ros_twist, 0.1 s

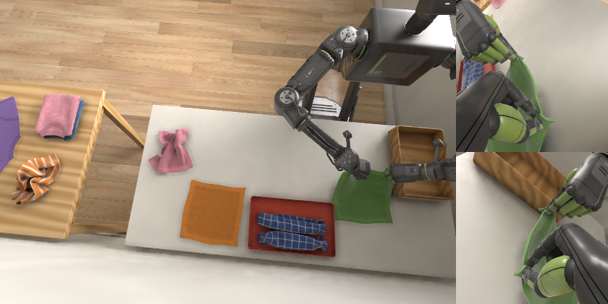R 476 -96 96, -2 0 -100, 0 100 0, 0, tips 16 40 123, 17 55 125, 7 45 62, -10 43 56, -22 42 51. L 478 60 96, 0 0 -100, 0 100 0, 0, tips 15 -38 125, 16 -53 126, 6 -45 63, -10 -43 56, -22 -42 51. Base. Camera 765 -585 1125, -29 -3 -96, -10 99 0

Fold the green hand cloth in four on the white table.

right_twist: {linear: {x: -0.088, y: -0.006, z: 0.017}, angular: {x: 0.00, y: 0.00, z: 0.00}}
right_gripper: {position: 0.000}
right_thumb: {thumb_x: 0.000, thumb_y: 0.000, thumb_z: 0.000}
right_index: {index_x: 0.000, index_y: 0.000, index_z: 0.000}
right_middle: {middle_x: 0.000, middle_y: 0.000, middle_z: 0.000}
right_ring: {ring_x: 0.000, ring_y: 0.000, ring_z: 0.000}
right_little: {little_x: 0.000, little_y: 0.000, little_z: 0.000}
left_twist: {linear: {x: -0.087, y: 0.010, z: 0.014}, angular: {x: 0.00, y: 0.00, z: 0.00}}
left_gripper: {position: 0.000}
left_thumb: {thumb_x: 0.000, thumb_y: 0.000, thumb_z: 0.000}
left_index: {index_x: 0.000, index_y: 0.000, index_z: 0.000}
left_middle: {middle_x: 0.000, middle_y: 0.000, middle_z: 0.000}
left_ring: {ring_x: 0.000, ring_y: 0.000, ring_z: 0.000}
left_little: {little_x: 0.000, little_y: 0.000, little_z: 0.000}
cmd_vel: {linear: {x: 0.000, y: 0.000}, angular: {z: 0.00}}
